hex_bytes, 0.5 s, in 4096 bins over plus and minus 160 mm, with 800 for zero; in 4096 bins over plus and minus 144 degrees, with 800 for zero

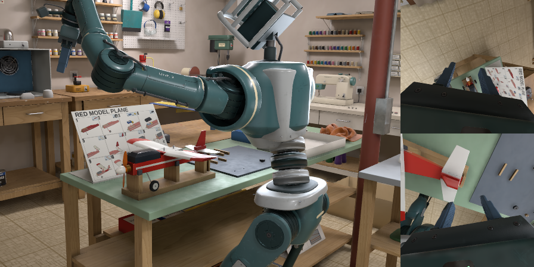R 63 304 1709, 0 100 0, 18 0 98, 60. L -396 51 1231, -32 94 14, -17 -20 96, 55. Base. Camera 517, 0 19 98, 100 -2 0

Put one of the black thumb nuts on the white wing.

422D519D88047FD6D998B800800800800800800811800800800
